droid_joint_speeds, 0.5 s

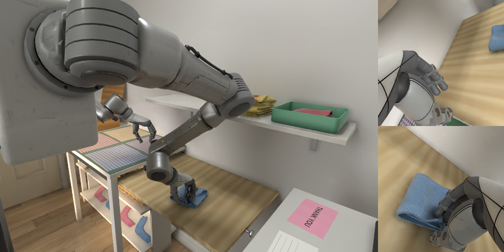R joints 76 16 -119 103 -158 79 -44, 471 -29 764, 11 -1 -99, 99 -4 11, 28, tips 15 30 135, 25 75 135, 6 75 135, -11 72 131. L joints 41 81 -85 119 0 -20 67, 533 304 911, 18 0 -98, -75 64 -14, 31, tips 15 -27 134, 25 -75 136, 7 -75 135, -12 -75 131. Torso joints 817. Base. Camera -69 -563 1299, 70 66 -29, 69 -72 2

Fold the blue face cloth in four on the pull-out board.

[0.08, 0.06, 0.07, 0.09, 0.16, 0.01, -0.02, 0.74, 0.000, 0.000, 0.000, 0.000, -0.004, -0.001, -0.001, -0.002, 0.000, 0.000, 0.000, 0.000, 0.00, 0.00, 0.00, 0.00, 0.00, 0.00, 0.00, 0.70, 0.000, 0.000, 0.000, 0.000, 0.000, 0.000, 0.000, 0.000, 0.000, 0.000, 0.000, 0.000, 0.000, 0.000, 0.000, 0.000]
